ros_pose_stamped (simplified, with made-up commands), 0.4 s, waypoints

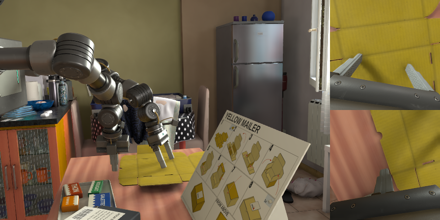R 506 -104 42, 0 24 -97, 100 -8 -2, 0. L 707 13 19, 32 -12 -94, -35 -94 0, 110. Base. Camera 600 -1280 420, 8 99 -15, 100 -9 -4
right_pose: {position: {x: 0.5058, y: -0.1037, z: 0.0416}, orientation: {x: -0.731, y: -0.672, z: -0.084, w: 0.090}}
right_gripper: {position: 0.0000}
left_pose: {position: {x: 0.7067, y: 0.0134, z: 0.0186}, orientation: {x: 0.969, y: -0.177, z: 0.170, w: 0.033}}
left_gripper: {position: 0.1096}
base: {forward: 0.0000, left: 0.0000, turn_left: 0.000}

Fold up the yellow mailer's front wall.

right_pose: {position: {x: 0.5032, y: -0.0984, z: 0.0160}, orientation: {x: -0.693, y: -0.710, z: -0.075, w: 0.097}}
right_gripper: {position: 0.0002}
left_pose: {position: {x: 0.7042, y: 0.0142, z: 0.0014}, orientation: {x: 0.969, y: -0.177, z: 0.171, w: 0.030}}
base: {forward: 0.0001, left: 0.0000, turn_left: 0.000}
